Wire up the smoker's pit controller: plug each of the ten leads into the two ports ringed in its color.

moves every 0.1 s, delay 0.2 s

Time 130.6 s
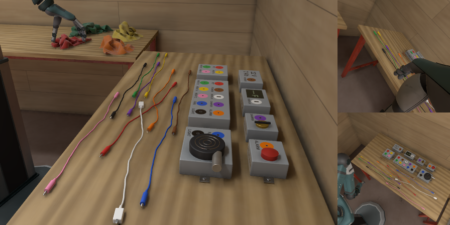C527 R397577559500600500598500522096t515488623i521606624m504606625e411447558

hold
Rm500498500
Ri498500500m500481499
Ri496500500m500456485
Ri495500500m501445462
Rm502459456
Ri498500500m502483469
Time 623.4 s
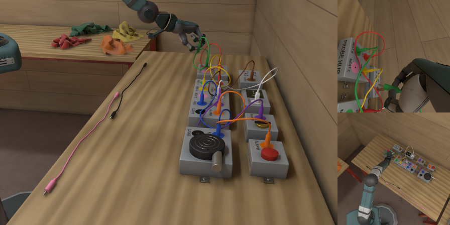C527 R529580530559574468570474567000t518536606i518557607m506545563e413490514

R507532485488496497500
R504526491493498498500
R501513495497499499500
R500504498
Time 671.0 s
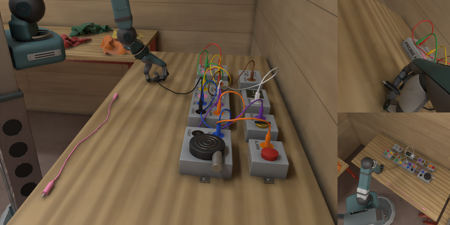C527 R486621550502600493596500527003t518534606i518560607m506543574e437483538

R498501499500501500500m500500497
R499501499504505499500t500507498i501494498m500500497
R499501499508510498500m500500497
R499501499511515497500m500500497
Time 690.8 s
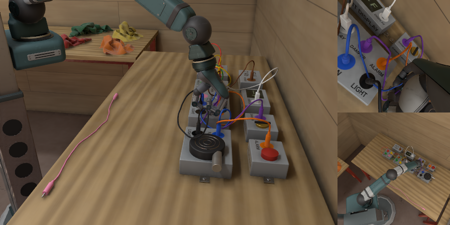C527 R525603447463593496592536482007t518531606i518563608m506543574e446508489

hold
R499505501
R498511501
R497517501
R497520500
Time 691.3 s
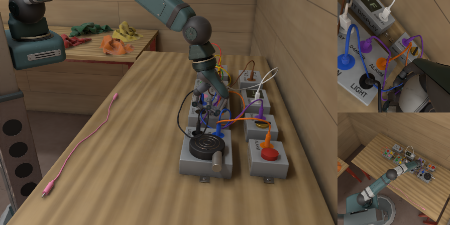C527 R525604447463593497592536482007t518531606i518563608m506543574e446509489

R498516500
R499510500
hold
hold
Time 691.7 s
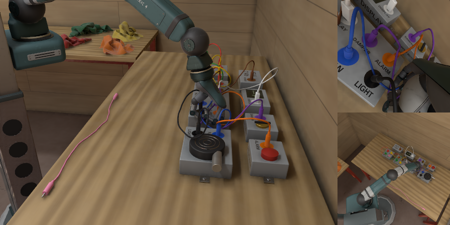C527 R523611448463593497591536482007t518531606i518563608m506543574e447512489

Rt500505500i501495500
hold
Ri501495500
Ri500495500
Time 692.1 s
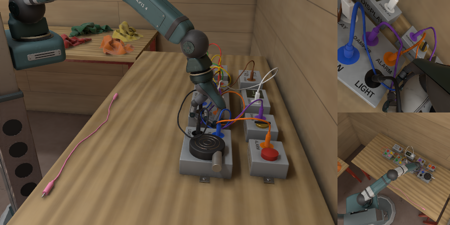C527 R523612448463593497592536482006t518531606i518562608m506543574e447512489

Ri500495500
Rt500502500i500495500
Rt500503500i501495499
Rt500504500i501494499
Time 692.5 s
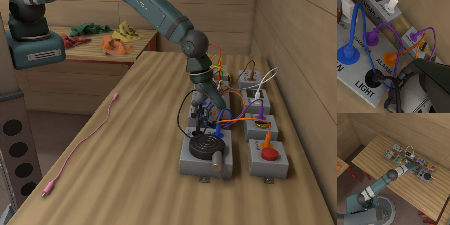C527 R523612448463593496592536482000t518535606i518556608m506543574e447512489

hold
Rt500499499i501495498
Rt500502498i500497498
Rt501505497i501496497m500500498
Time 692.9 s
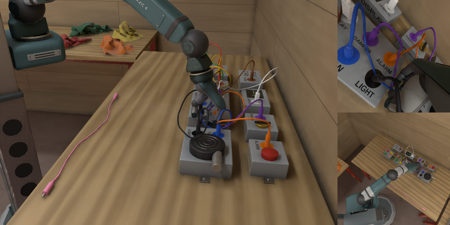C527 R523612448463593496592536482000t518535607i519551609m507543574e447512489

Rt501508497i501494496m500500497
Rm500500497
Rm500500497
Rm500500497
Rm500500497
Rm500500497
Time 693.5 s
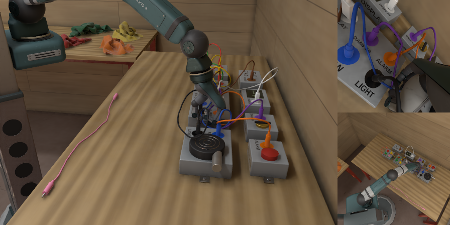C527 R523612448463593497592536482000t518537606i519551608m507543571e447512489

Rm500500497
Rm500500497
R501500499m500500497
R503499498m500500497
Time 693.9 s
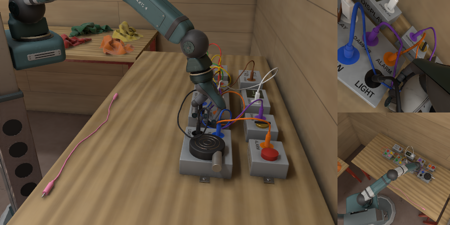C527 R523612448463593496592536482000t518537606i519551608m507544567e447512489

R506498497m500501498
R507498496
R508498495m500501499
R508497494
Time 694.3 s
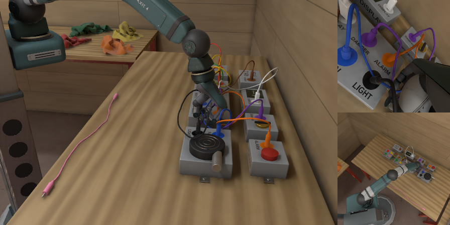C527 R525612447463593496592536482000t518537606i519551608m507544564e447513488

R507497495
R506498497
hold
hold
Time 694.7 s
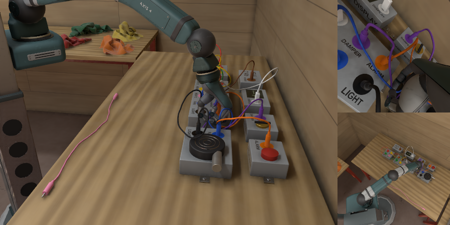C527 R528611445463593497591536482000t518537606i519551608m507545563e448517488

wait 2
Rt500505497i501496497m500500501
Rt500500499i500503499m500499505
Rt500494501i499511500m499499508
Rt499492501i498514500m499499509
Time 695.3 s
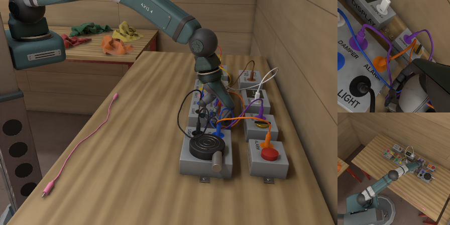C527 R529611445463593496592536482000t518537606i519551608m507545563e449518487

Rt500492501i498512500
Rt500496500i499505500
Rm500500502
hold
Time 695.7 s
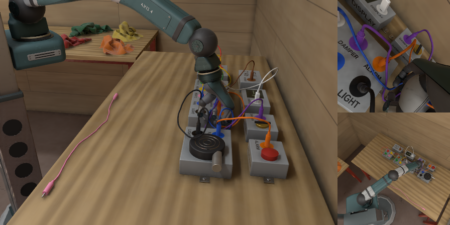C527 R529611445463593496592536482008t517530607i518564607m506543572e449518488

R500497500
R499492501
R498484501
R498475501500501499500
R497465502500503498500
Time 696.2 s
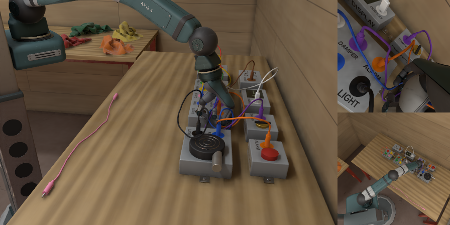C527 R529609445463593497592536482011t518529607i517565608m506543574e448517488

R496456503500507495500
R495452505500513491500
R494453507501518487500
R494465508502522485500
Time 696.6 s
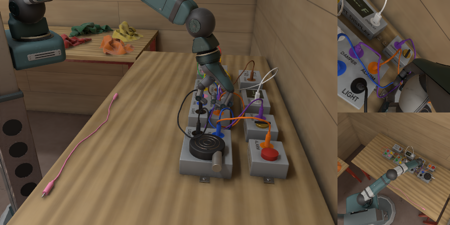C527 R528596446466594498592532477011t518529607i517565608m506543574e445506490

R494483508504523483500
R495497508505523482500
R495501508505522481500
R494501509506521480500
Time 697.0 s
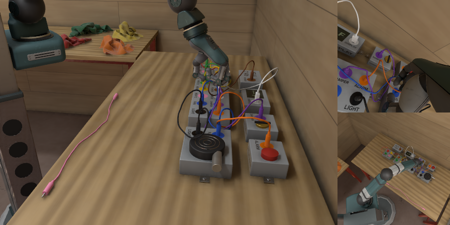C527 R526581449488599508586514451011t518529607i517565608m506543574e435488495

R494502509507521479500
R495502509509520478500
R496502508509518478500
R496502508510517478500
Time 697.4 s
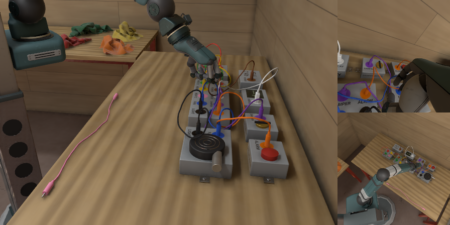C527 R525582453522596516567497426011t518529607i517565608m506543574e429481498

R495503509511516477500
R495502509512515476500
R496502509513514476500
R497510508513511478500
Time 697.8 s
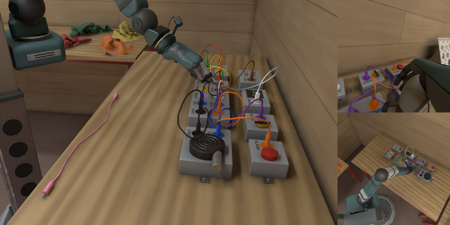C527 R524582457555581519544491411011t518529607i517565608m506543574e427479499

R499523506511509481500
R501531503508506486500
R501533502505503492500
R501527501502501496500
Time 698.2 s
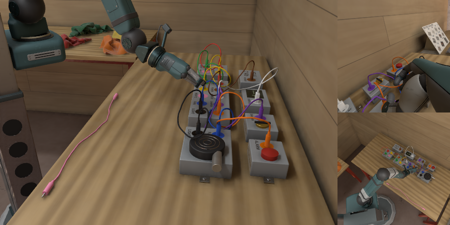C527 R524585460581556520526497404011t518529607i517565608m506543574e432484497

R501518500501501497500
R501511500
hold
Rm500501501
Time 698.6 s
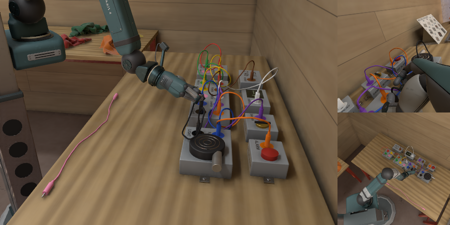C527 R524596460586547520523500403011t518529607i517565608m506543574e439494494

hold
hold
R502503499
R504506499t500505500i501495500
R504505499
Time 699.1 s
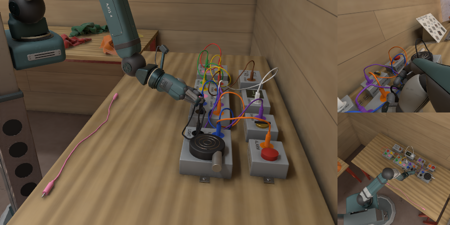C527 R524597460586547520523500403011t518529607i517565608m506544574e440495494

Ri501495500
Ri500495500
Rt500501500i500495500
Rt500502500i500495500
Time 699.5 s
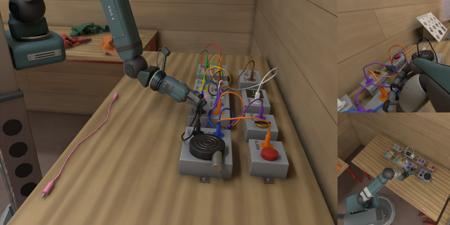C527 R526599460586547520523500403004t518533607i518561608m506544575e441497493

Rt500503500i501495500
Rt500503500i501495500
Rt500503499i501495499
Rt500498500i501495499
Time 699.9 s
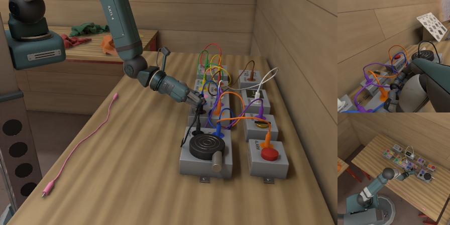C527 R526599460586547520523500403000t518535607i519555608m506544575e441497493

Rt500504497i500495497m500500499
Rt501511494i501490494m500500497
Rt502516491i503487490
R500502500m500500497
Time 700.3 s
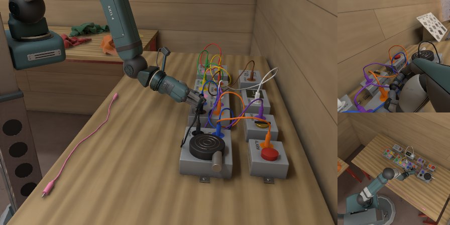C527 R526599460586547520523500403000t518535607i519552608m506544574e441497493

R500503500t501511494i501490493m500500497
R499505501t501509496i501492495m500500497
R499507501t501511495i502491494m500500497
R499507500t501512494i501489493m500500497
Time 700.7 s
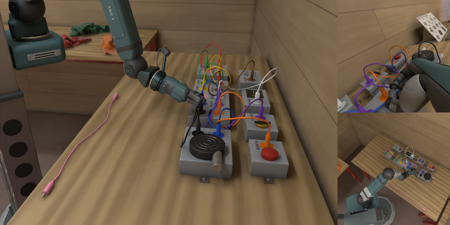C527 R526599460586546520523499403000t518537606i519551608m506544570e441497493

R500507500t501514493i501488492m500500497
R500507501t502515492i503487491m500500497
R500507502m500500497
R499508502501500501500i503487491m500500497
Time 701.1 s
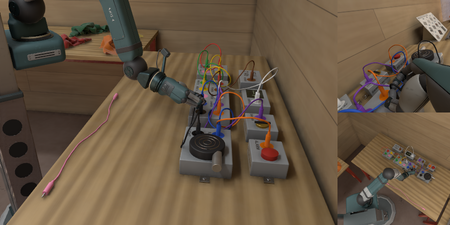C527 R526600460586546520523499403000t518537606i520551608m506544567e442498493

R498509502m500501498
R498510502
R498511502
hold
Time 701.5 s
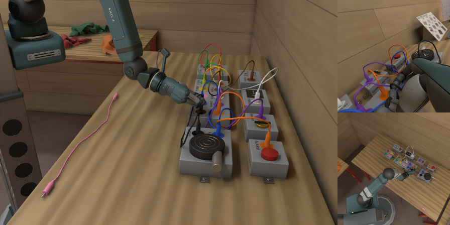C527 R526600460586546520523500403000t518537606i519551608m506545563e442498493

hold
hold
R498511502
hold
hold
hold
R498512502
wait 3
R499506501
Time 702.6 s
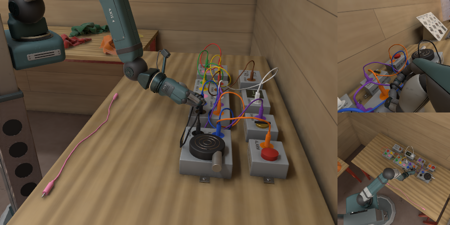C527 R526600460586546520523499403000t518537606i519551607m506545563e442498493

R500502500
R500502500t501509495i502493494m500500502
Rt500499500i499505498m500499507
Rt500493502i498513500m500499507
Rt500491503i498513501m500499509
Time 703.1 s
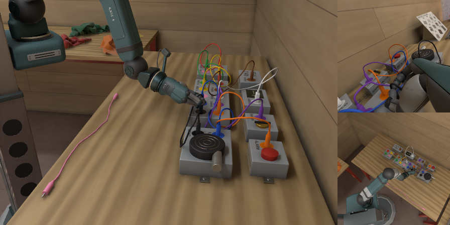C527 R526600460586547520523500403000t518537606i519551607m506545563e441498493

Rt500491502m500500507
Rt500497499m500499506
Rm500500504
Ri500499500
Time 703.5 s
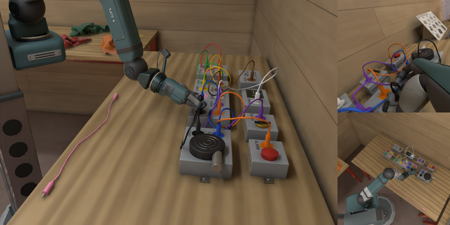C527 R526601460586547520523500403010t518529608i518565608m506544573e442498493

Ri500499500
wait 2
R500494500m500500499
R499486500
R497476499
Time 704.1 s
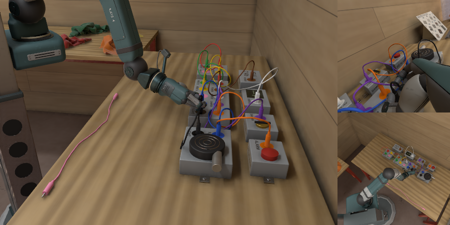C527 R526601460586547520523500403011t518529606i517565608m506543577e442498493

R494468499t500498500i500502500m499500499
R487462500499500503500
R482460503498499506500m500500499
R489467513496494512500
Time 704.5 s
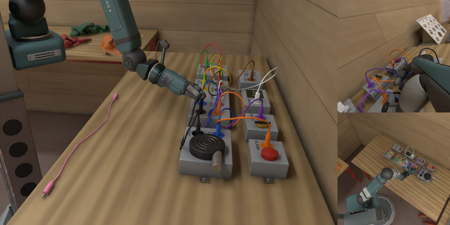C527 R524592460586547520522500403011t518528606i517565608m506543575e437491495

R499478523494489518500
R506486526494488519500
R506489524495489516500
R505490519496491512500
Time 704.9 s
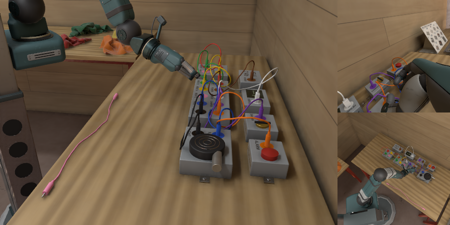C527 R520579465575562523530499405013t518527606i517567608m506543575e426476502

R504493515497493509500
R502497508
R501499503
R500500501500500500500
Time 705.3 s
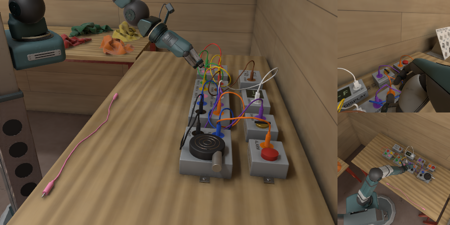C527 R521575473559576528543500410013t518527606i517567608m506543575e421472507

hold
B500500501
B500500507
B500500519
R501500501 B500500533
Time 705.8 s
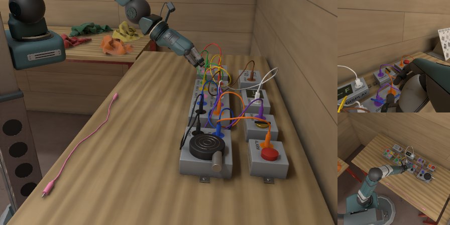C527 R521575474558576528544500410013t518527606i517567608m506543575e421472507

B500500546
R500500501 B500500557
B500500566
R500500501 B500500573
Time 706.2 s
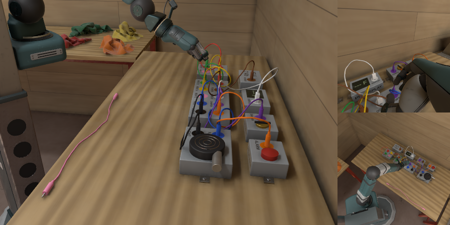C527 R525575491555576534553500415013t518527606i517567608m506543575e422472512

R500500501 B500500577
B500500577
R500499500500500500500 B500500575
B500500571
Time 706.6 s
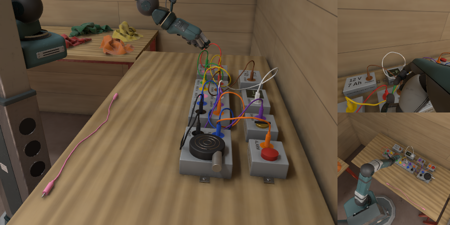C527 R527575526546576545570500429013t518527606i517567608m506543575e422472524

R500500500 B500500565
B500500555
B500500543
B500500531
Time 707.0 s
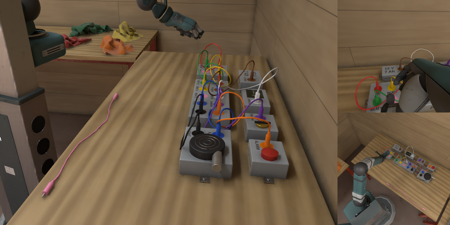C527 R522575559536576554583500445013t518527606i517567608m506543575e419472536

R500500499 B500500518
B499500506
R500500499 B493500500
B485500499
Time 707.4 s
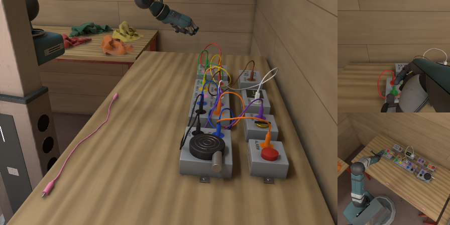C527 R518575571531576556587500451013t518527606i517567608m506543575e417472541

R500499498500500500500 B476500499
B468500499
B461500499
B454500500
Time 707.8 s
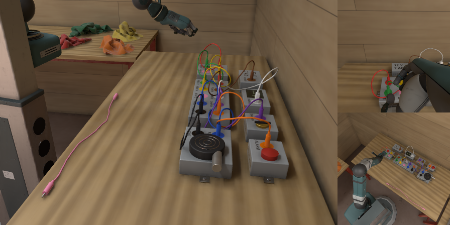C527 R516575564531577556587500451013t518527606i517567608m506543575e415472536

B447500500
B442500499
B437500499
B433500499
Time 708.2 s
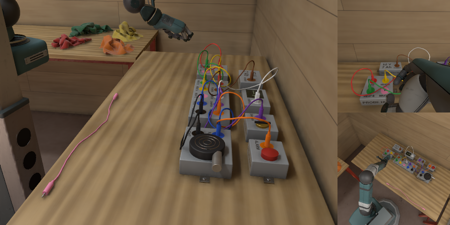C527 R510575544531577556587500451013t518527606i517567608m506543575e410472518

B430500500
B428500499
B427500499
B427500499
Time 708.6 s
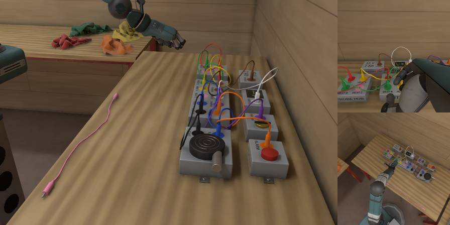C527 R502575516532577556587500451013t518527606i517567608m506543575e402472491

B429500500
B430500500
R500500501 B433500500
B437500499
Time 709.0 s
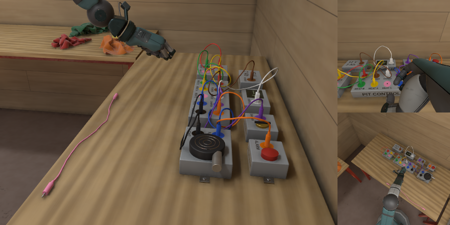C527 R492575487532577556587500451013t518527606i517567608m506543575e392472462

B442500499
B448500499
B454500500
B461500500
